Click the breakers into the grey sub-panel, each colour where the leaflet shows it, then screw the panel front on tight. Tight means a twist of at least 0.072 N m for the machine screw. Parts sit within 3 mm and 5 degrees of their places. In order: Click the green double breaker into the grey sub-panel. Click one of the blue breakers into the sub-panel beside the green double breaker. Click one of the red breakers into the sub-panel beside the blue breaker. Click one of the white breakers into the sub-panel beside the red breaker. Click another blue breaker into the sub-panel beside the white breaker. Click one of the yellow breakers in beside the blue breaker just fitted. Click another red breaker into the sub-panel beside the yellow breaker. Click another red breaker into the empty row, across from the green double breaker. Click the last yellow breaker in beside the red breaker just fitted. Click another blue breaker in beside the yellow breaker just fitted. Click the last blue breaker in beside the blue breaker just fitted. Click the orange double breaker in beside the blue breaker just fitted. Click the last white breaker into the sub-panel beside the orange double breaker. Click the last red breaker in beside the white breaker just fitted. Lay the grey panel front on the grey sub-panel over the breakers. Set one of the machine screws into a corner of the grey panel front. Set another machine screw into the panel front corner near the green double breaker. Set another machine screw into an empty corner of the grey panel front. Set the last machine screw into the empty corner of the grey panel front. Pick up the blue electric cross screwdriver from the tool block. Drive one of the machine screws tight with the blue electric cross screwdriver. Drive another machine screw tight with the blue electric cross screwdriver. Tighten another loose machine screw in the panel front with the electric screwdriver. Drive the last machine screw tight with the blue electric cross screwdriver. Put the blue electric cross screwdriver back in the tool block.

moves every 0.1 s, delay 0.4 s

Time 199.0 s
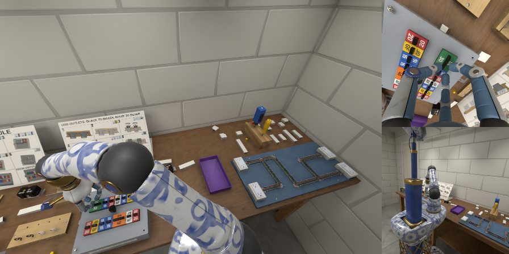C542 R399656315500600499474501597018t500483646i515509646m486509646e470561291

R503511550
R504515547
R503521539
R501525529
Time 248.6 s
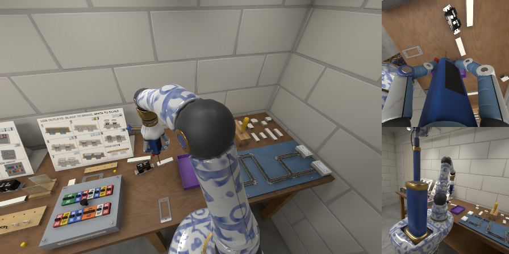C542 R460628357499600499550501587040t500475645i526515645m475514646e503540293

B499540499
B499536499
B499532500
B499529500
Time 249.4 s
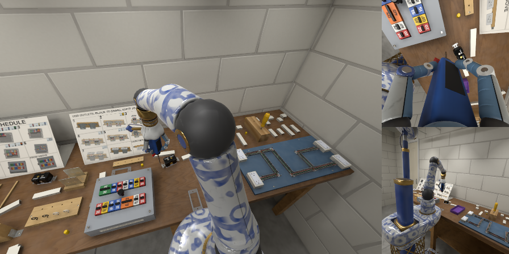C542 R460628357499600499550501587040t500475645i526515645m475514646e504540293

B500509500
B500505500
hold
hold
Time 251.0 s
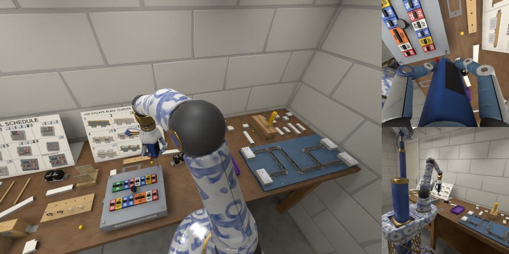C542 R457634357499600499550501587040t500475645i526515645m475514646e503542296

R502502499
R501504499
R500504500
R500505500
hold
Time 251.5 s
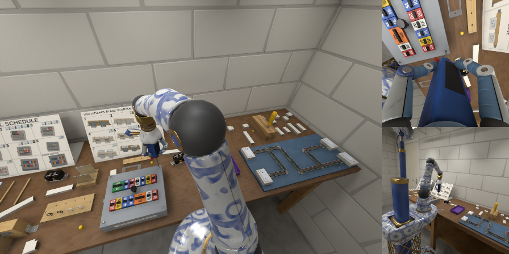C542 R457635357499600499550501587040t500475645i526515645m475514646e503542296

hold
R501505501i460484474m540484473
hold
hold
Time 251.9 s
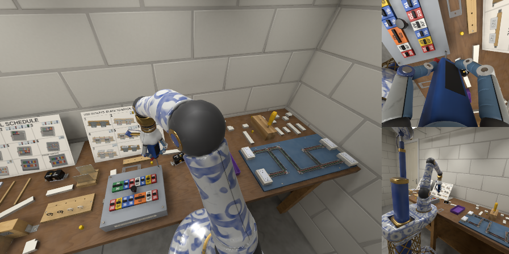C542 R457636357498600499550501587040t500475645i526515645m475514645e502542296

hold
R500504500
hold
hold
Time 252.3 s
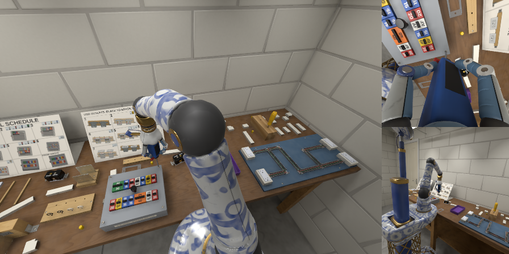C542 R457636357498600499550502587040t500475645i526515645m475514645e502542297

hold
hold
Rt500521491i459484474
R501504500
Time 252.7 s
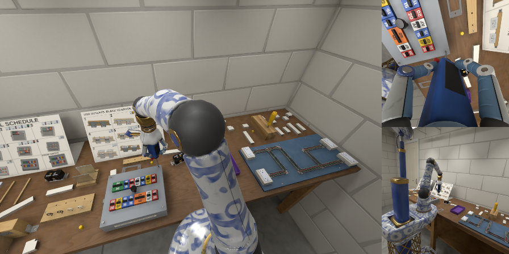C542 R457636357498600499550501587040t500475645i526515645m475514645e502542296

hold
hold
R500504500
hold
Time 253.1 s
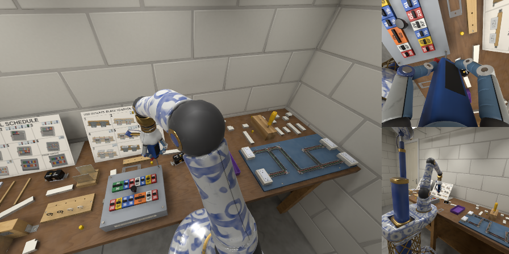C542 R457636357498600499550501587040t500475645i526515645m475514645e502542296

hold
hold
hold
hold
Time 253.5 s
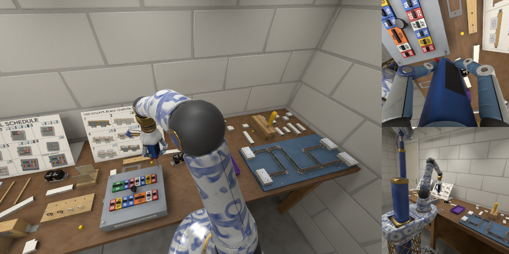C542 R457636357498600499550501587040t500475645i526515645m475514645e502542296

Ri459485474m540485474
hold
hold
hold
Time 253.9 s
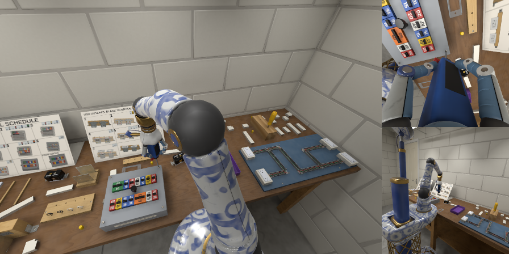C542 R457636357498600499550501587040t500475645i526515645m475514645e502542296

R501504500
hold
hold
hold
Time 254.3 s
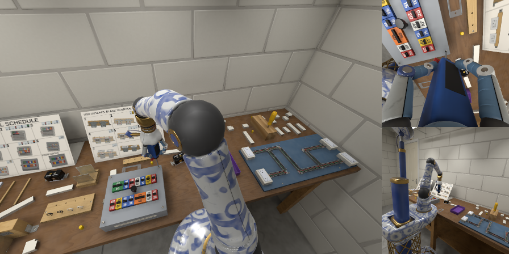C542 R457636357498600499550501587040t500475645i526515645m475514645e502542297

hold
hold
R501504500
Rt500520491i460486475
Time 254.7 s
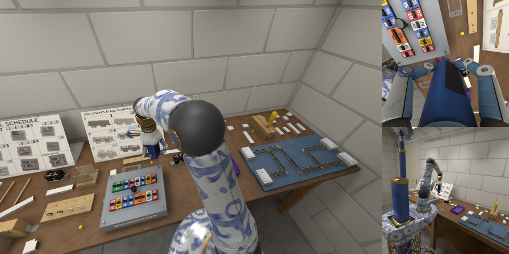C542 R457636357498600499550501587040t500475645i526515645m475514645e502542296

hold
hold
hold
Rm541485473
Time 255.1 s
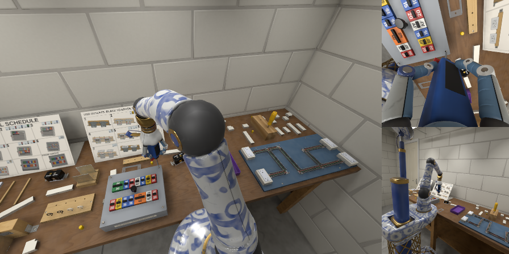C542 R457637357498600499550502587040t500475645i526515645m476515645e502542297

hold
hold
Rt500519491i458488475m540482472
hold
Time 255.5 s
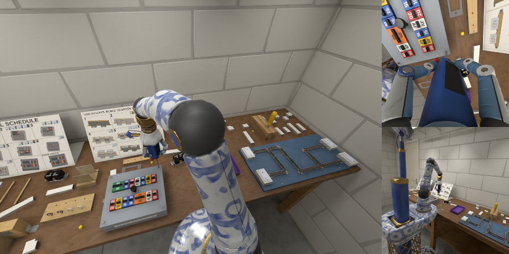C542 R457637357498600499550501587040t500475645i527515645m476515645e502542297

Ri454492474m537478472
hold
Rt501518492i452495474m534476473
hold
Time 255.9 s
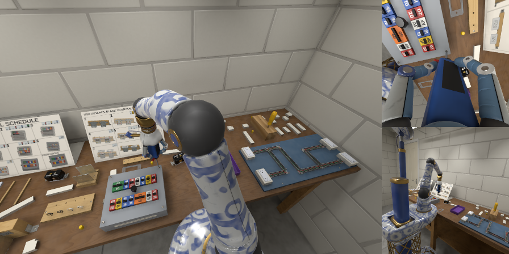C542 R457637357499600499548501587040t500476645i531510645m481519645e502542297

Rt501518492i452496474m534475473
R500503501500502500500
R500502501500497500500t501518492i451497473m534474472
R499502501500492501500t501518492
R500500501500489501500t501519492m534475473
R500499501500489500500t501519491m534477474
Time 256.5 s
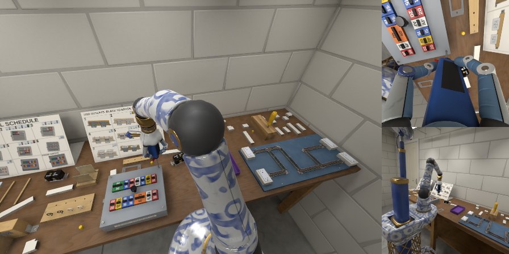C542 R457637357499600499548501588040t500476645i531511645m480519645e502542297

R500496501501493499500t501519491m534478475
R501492500t501519491i455492473m536479474
R501488500t501519491m538479472
R501485500t500527485i464479477m536479476
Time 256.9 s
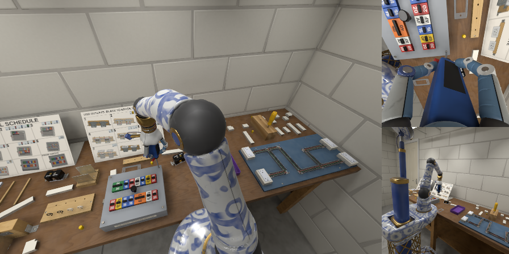C542 R457636357498600498533502595040t500475645i528515645m477515645e503542297

R501484500
R501485500501501501500
hold
hold
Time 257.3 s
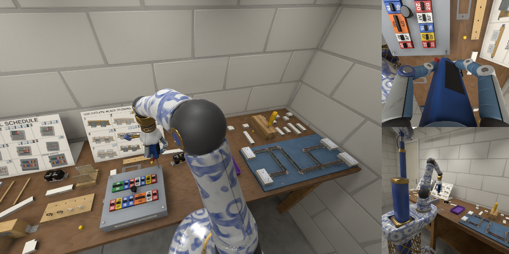C542 R458636356500600498530502595040t500475645i526515646m475514646e504542296

R500500499
hold
R500500499
R500501499
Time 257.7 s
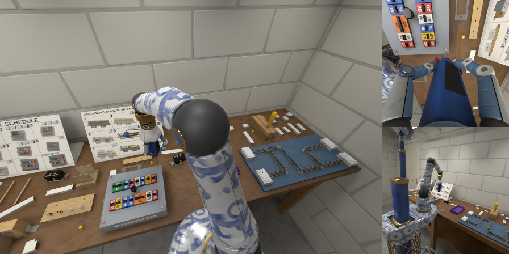C542 R457632357499600499531501595039t500476645i526514645m475514646e504541296

hold
R500499499
hold
hold
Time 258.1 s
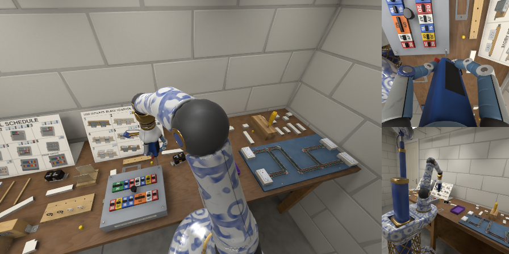C542 R457633357499600499531501595039t500476645i526514645m475514646e504541296

R504497491500501500500
R507496480500502500500
R511497466500503500500
R513499458499505500500
R513500454499506500500
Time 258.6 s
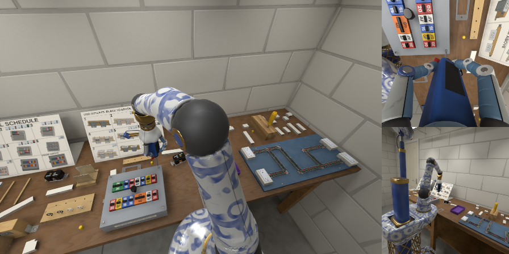C542 R458633355499600499531501595039t500476645i526514645m475514646e505541294

R513499454499507499500
R513499454499507499500
R513499453499507500500i463482477m536481475
R514499454499507500500
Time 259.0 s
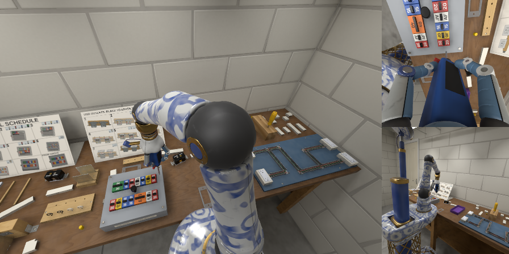C542 R463633339498600499537501593039t500476645i526514645m475513646e513535284

R513499457499506499500
R510499466499504499500
R507499477
R504499488
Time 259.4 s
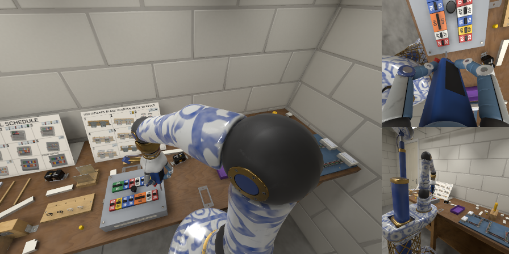C542 R468633319498600499547501588039t500476645i526514645m475513646e524532272

R501499496
hold
hold
hold
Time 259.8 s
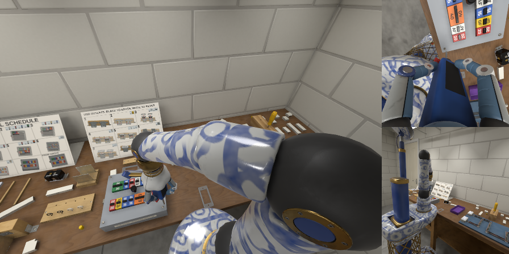C542 R472633308499600499550501587039t500476645i526514645m475513646e530532266

hold
R500499501
R500498501
R500498501
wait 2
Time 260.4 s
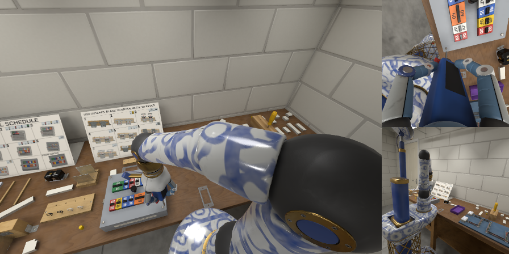C542 R472633308499600498550502587038t500476645i526514645m475513646e530532266

R496502499
R492504497t500526486i463483477m537482476
hold
hold
hold
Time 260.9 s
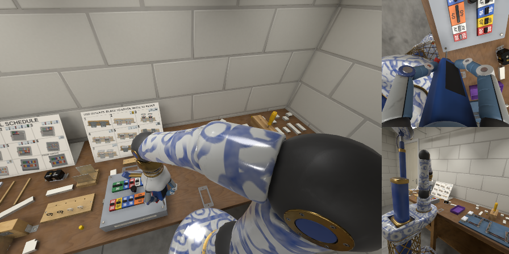C542 R471633308499600498550502587038t500476645i526514645m475513646e530532266

R500499500
hold
R500500500
R500501500
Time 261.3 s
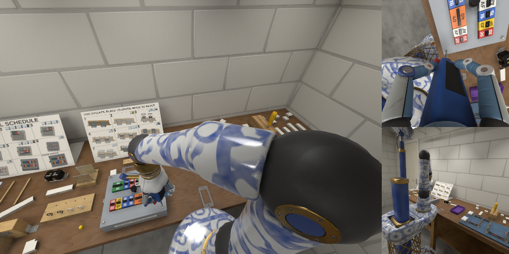C542 R470634308499600499550502587039t500476645i526514645m475513646e528532267

R500502500
R500504500
R500505501
R500505501
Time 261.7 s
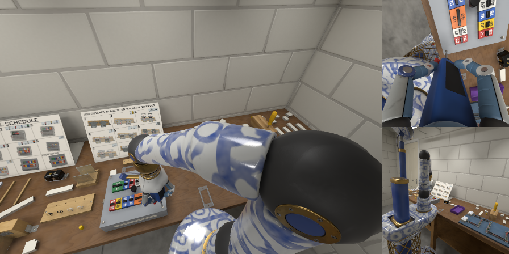C542 R469635308499600498550502587038t500476645i526514645m475513646e528532267

R500505500
R500505500
Rt500525486m538483475
R500505500
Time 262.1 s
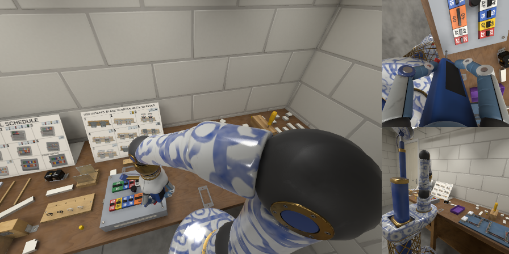C542 R469636308499600498550502587038t500476645i526514645m475513646e527532268

hold
hold
R500505500
hold
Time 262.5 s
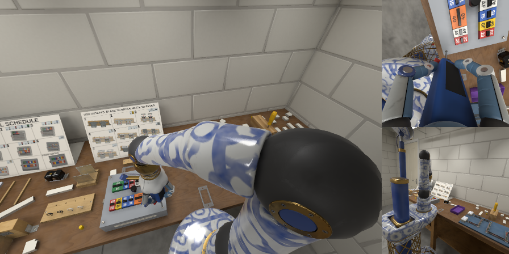C542 R469636308499600498550502587038t500476645i526514645m475513646e527532268

hold
hold
hold
Ri462484477
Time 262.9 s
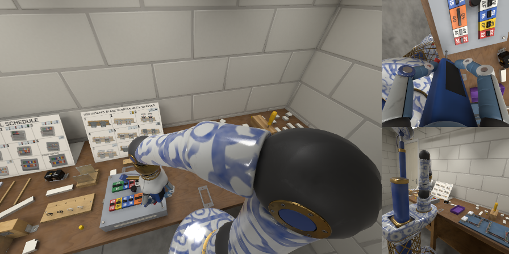C542 R469636308499600498550502587038t500476645i526514645m475513646e527532268

R500505500
hold
hold
hold
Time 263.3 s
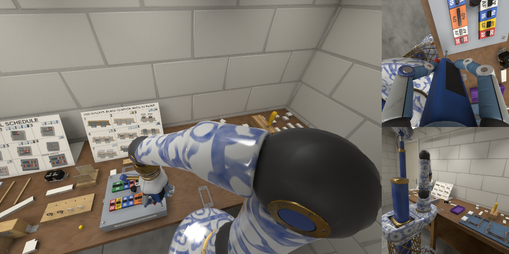C542 R469636308499600498550502587038t500476645i526514645m475513646e527532268

hold
hold
hold
R501504500
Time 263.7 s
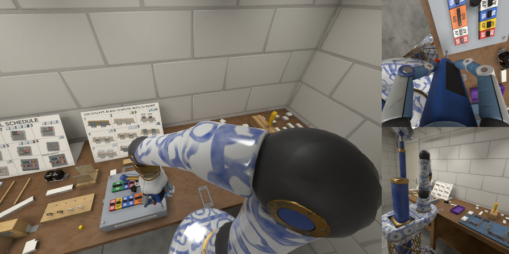C542 R469636308499600498550502587038t500477645i526514645m475513646e527532268

hold
hold
Rt500524487
hold
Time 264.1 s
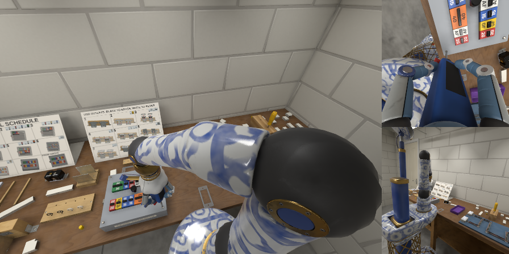C542 R469636308499600498550502587038t500477645i526514645m475513646e527532268

hold
hold
hold
hold
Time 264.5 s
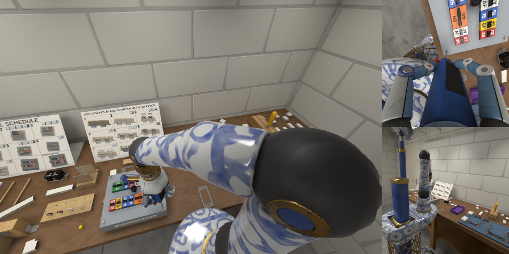C542 R469637308499600498550502587038t500477645i526514645m475514646e527532268

Rt500523488i459488477m536479475
R499503501500502501500
Ri456491476m532476475
hold
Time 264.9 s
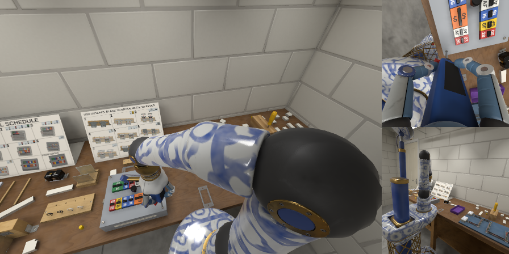C542 R469637308499600499549502587038t500477644i529511645m478517645e527532268

R499504501i456492476m532475475
hold
Ri455493476m532474475
hold
Ri455494475m532473474
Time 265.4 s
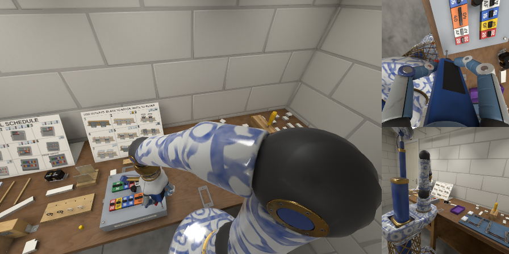C542 R469637308500600498548502587038t500477644i530510645m479517645e527532268

hold
Ri454495475m532472474
hold
hold
Rt501522489i454496475m531471474
hold
Rt501522489i453497474
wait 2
R500503500500497501500t501522489i453497474m531470473
R500503500500491500500
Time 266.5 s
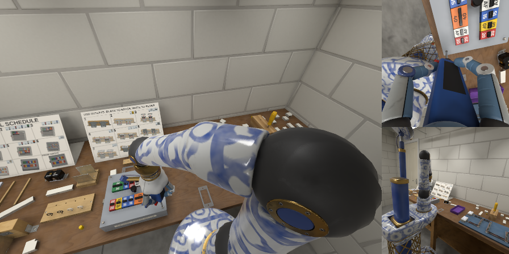C542 R469637308499600498548502588038t500477644i529511645m478516645e527532268

R500502500500488500500t501522489i453497474
R500500500500489500500
R501497500500494500500
R501493500
R502489500t501522489i457492474m536476474
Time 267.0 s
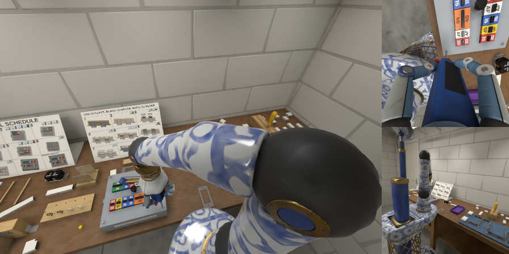C542 R469637308499600499536501593038t500477644i527515645m475513645e527532268

R502485500t500525486i466478477m537482476
hold
hold
R500495500500501500500
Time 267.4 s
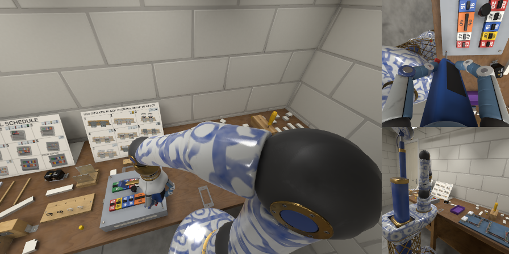C542 R470636307500600498529502596038t500477645i524516645m473511646e528532267

R499500501
R500500500
hold
hold
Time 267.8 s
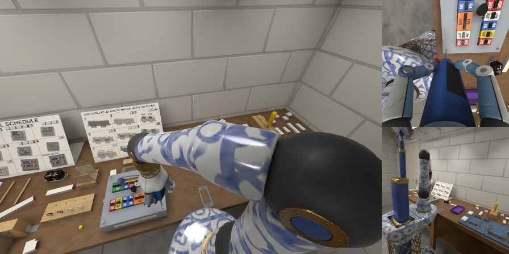C542 R470633308499600499531502595038t500477645i524515645m473511646e529532267

R489498497500501500500
R476497494500502500500
R462497490500503500500
R452498487500505500500
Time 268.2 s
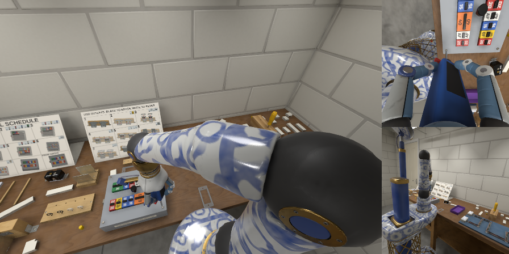C542 R470633308499600499531502595038t500477645i524515645m473511646e529532267

R447500486500506500500
R446501486500507500500i465481477
R447502486500507501500
R449501485500506501500
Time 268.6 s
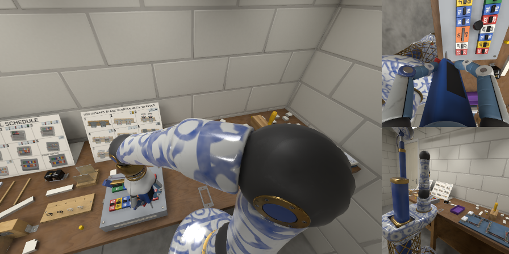C542 R455632304500600499535501594038t500477645i525515645m473511646e520533272

R450500486499506501500
R451499487500506501500
R460499490500504501500
R472499492500502501500
